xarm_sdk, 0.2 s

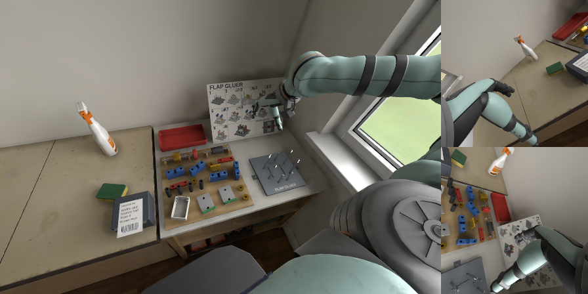R 408 -373 1038, -8 -22 -97, 95 28 -14, 81, tips 13 -10 103, 18 89 104, 3 90 105. L 339 395 1030, -1 0 -100, -100 0 1, 81, tips 13 10 103, 18 -89 104, 3 -90 105. Base. Head -27 44. Camera 118 -38 1384, 56 -33 -76, -46 -89 5
right.set_servo_cartesian([408.3, -373.4, 1037.8, -172.0, 10.7, 107.7])
right.set_gripper_position(850)
right.move_thumb(12.6, -10.3, 103.3)
right.move_index(17.8, 89.0, 104.3)
right.move_middle(3.4, 89.6, 105.3)
left.set_servo_cartesian([338.7, 394.6, 1029.9, 179.7, 0.0, -89.8])
left.set_gripper_position(850)
left.move_thumb(12.8, 10.4, 103.3)
left.move_index(17.8, -89.1, 104.2)
left.move_middle(3.5, -89.6, 105.2)
base.move(0.0, 0.0, 0.0)
head.move(-27.4, 44.2)

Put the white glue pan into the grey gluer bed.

right.set_servo_cartesian([427.0, -314.9, 1000.9, -168.4, 12.9, 120.8])
left.set_servo_cartesian([338.8, 394.7, 1029.8, 179.7, -0.1, -89.8])
base.move(0.1, 0.0, 0.0)
